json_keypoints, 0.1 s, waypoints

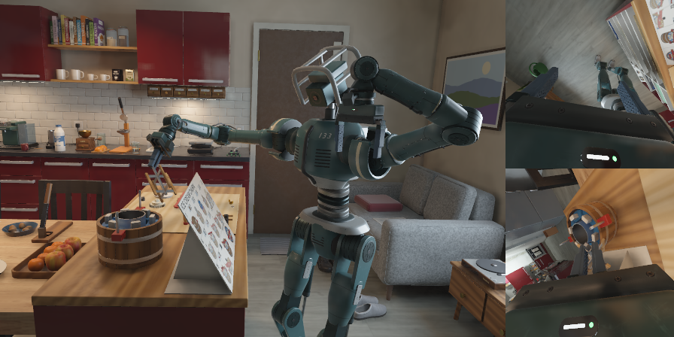R 571 -399 285, 58 32 -75, -62 -41 -66, 9. L 323 339 424, 0 0 -100, 0 -100 0, 110. Base. Camera 1154 917 564, -62 -76 -20, -78 63 3
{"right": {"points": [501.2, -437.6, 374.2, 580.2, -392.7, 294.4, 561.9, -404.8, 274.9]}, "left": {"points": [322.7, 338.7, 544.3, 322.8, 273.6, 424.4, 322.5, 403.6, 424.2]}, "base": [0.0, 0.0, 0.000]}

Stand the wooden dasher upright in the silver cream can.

{"right": {"points": [513.4, -422.6, 382.0, 591.0, -380.2, 300.2, 579.8, -390.7, 286.7]}, "left": {"points": [322.5, 338.8, 544.4, 322.6, 273.6, 424.5, 322.3, 403.6, 424.3]}, "base": [0.3, -0.1, 0.000]}
